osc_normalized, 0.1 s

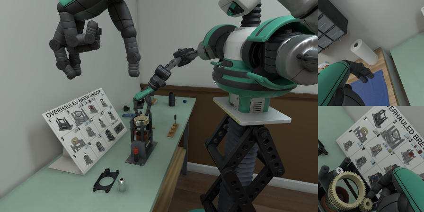R 408 -156 191, 1 0 -100, 100 5 1, 13, tips 14 27 124, 15 67 126, 6 43 73, -10 40 66, -21 39 59. L 459 416 504, 0 -1 -100, -98 18 0, 80, tips 15 1 124, 24 -94 126, 7 -95 126, -10 -40 66, -22 -39 59. Base. Camera 397 722 551, -8 -94 -35, -100 9 -2

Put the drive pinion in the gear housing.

[-0.001, 0.000, 0.057, 0.000, 0.000, 0.000, 0.55, 0.000, 0.000, 0.000, 0.000, 0.000, 0.000, 0.000, 0.000, 0.000, 0.000, 0.000, 0.000, 0.000, 0.000, 0.000, 0.000, 0.000, 0.000, 0.000, 0.000, 0.000, -0.68, 0.000, 0.000, 0.000, 0.000, 0.000, 0.000, 0.000, 0.000, 0.000, 0.000, 0.000, 0.000, 0.000, 0.000, 0.000, 0.000, 0.000, 0.000]
